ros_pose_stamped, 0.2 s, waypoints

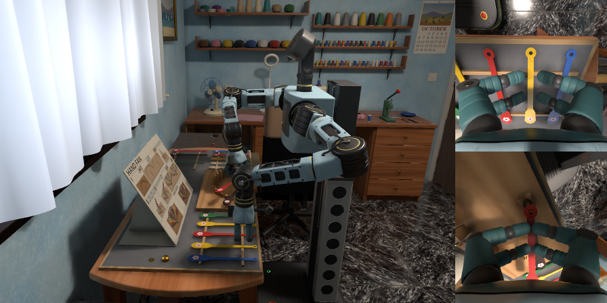R 312 62 81, -13 7 -99, -85 51 15, 1, tips 19 -9 108, 19 9 108, -19 10 108, -19 -9 108. L 297 460 45, 0 0 -100, 0 100 0, 14, tips 19 15 109, 19 -15 109, -19 -15 109, -19 15 109. Base. Camera 320 1376 662, 3 -95 -32, -100 -3 1
right_pose: {position: {x: 0.3120, y: 0.0622, z: 0.0814}, orientation: {x: 0.493, y: -0.867, z: -0.063, w: 0.037}}
right_gripper: {position: 0.0011}
right_thumb: {thumb_x: 0.0186, thumb_y: -0.0086, thumb_z: 0.1081}
right_index: {index_x: 0.0186, index_y: 0.0087, index_z: 0.1080}
right_middle: {middle_x: -0.0186, middle_y: 0.0097, middle_z: 0.1080}
right_ring: {ring_x: -0.0186, ring_y: -0.0086, ring_z: 0.1083}
left_pose: {position: {x: 0.2970, y: 0.4601, z: 0.0446}, orientation: {x: -0.002, y: 1.000, z: -0.001, w: 0.000}}
left_gripper: {position: 0.0142}
left_thumb: {thumb_x: 0.0186, thumb_y: 0.0151, thumb_z: 0.1091}
left_index: {index_x: 0.0186, index_y: -0.0154, index_z: 0.1090}
left_middle: {middle_x: -0.0186, middle_y: -0.0154, middle_z: 0.1090}
left_ring: {ring_x: -0.0186, ring_y: 0.0152, ring_z: 0.1090}
base: {forward: 0.0000, left: 0.0000, turn_left: 0.000}

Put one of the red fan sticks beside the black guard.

right_pose: {position: {x: 0.3128, y: 0.0617, z: 0.0759}, orientation: {x: 0.493, y: -0.867, z: -0.063, w: 0.036}}
right_gripper: {position: 0.0000}
right_thumb: {thumb_x: 0.0186, thumb_y: -0.0065, thumb_z: 0.1066}
right_index: {index_x: 0.0186, index_y: 0.0046, index_z: 0.1054}
right_middle: {middle_x: -0.0186, middle_y: 0.0061, middle_z: 0.1057}
right_ring: {ring_x: -0.0186, ring_y: -0.0036, ring_z: 0.1043}
left_pose: {position: {x: 0.2970, y: 0.4602, z: 0.0445}, orientation: {x: -0.002, y: 1.000, z: -0.001, w: 0.000}}
left_thumb: {thumb_x: 0.0186, thumb_y: 0.0146, thumb_z: 0.1092}
left_index: {index_x: 0.0186, index_y: -0.0158, index_z: 0.1092}
left_middle: {middle_x: -0.0186, middle_y: -0.0158, middle_z: 0.1091}
left_ring: {ring_x: -0.0186, ring_y: 0.0156, ring_z: 0.1091}
base: {forward: 0.0000, left: -0.0001, turn_left: 0.000}
